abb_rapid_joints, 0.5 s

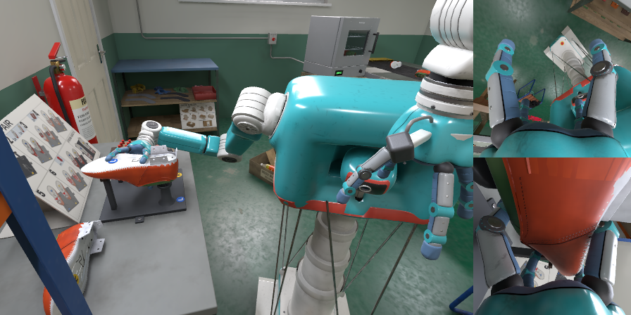R joints -39 16 78 102 -54 83 150, 93 -617 131, 98 15 -11, 18 -65 74, 123, tips 0 -73 120, 63 0 124, 0 64 125, -26 0 123. L joints 121 23 -70 82 -61 97 -2, 350 -55 326, 0 0 -100, 0 -100 0, 126, tips 0 73 123, 73 0 123, 0 -73 123, -73 0 123. Torso joints 411. Base. Camera 631 -230 535, -85 -13 -51, -16 99 2
T_ROB_R: MoveAbsJ [-38.6,15.9,77.9,102.3,-54.1,83.4,150.2], vmax, fine, tool0;
T_ROB_R: g_MoveTo 123.0;
T_ROB_R: Set_thumb [0.0,-72.7,120.4];
T_ROB_R: Set_index [62.8,0.0,124.4];
T_ROB_R: Set_middle [0.0,63.7,125.1];
T_ROB_R: Set_ring [-25.8,0.0,122.5];
T_ROB_L: MoveAbsJ [120.9,23.0,-69.8,81.8,-61.4,97.2,-1.8], vmax, fine, tool0;
T_ROB_L: g_MoveTo 126.1;
T_ROB_L: Set_thumb [0.0,72.7,123.1];
T_ROB_L: Set_index [72.8,0.0,123.1];
T_ROB_L: Set_middle [0.0,-72.8,123.1];
T_ROB_L: Set_ring [-72.8,0.0,123.1];
Set_torso [410.8];
Set_base [0.0,0.0,0.0];

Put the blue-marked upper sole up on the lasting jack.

T_ROB_R: MoveAbsJ [-38.3,16.5,77.5,101.3,-54.5,83.4,149.8], vmax, fine, tool0;
T_ROB_R: g_MoveTo 126.1;
T_ROB_R: Set_thumb [0.0,-74.9,122.3];
T_ROB_R: Set_index [74.1,0.0,122.6];
T_ROB_R: Set_middle [0.0,77.2,120.9];
T_ROB_R: Set_ring [-45.7,0.0,123.0];
T_ROB_L: MoveAbsJ [120.9,22.9,-69.9,81.6,-61.4,97.2,-1.9], vmax, fine, tool0;
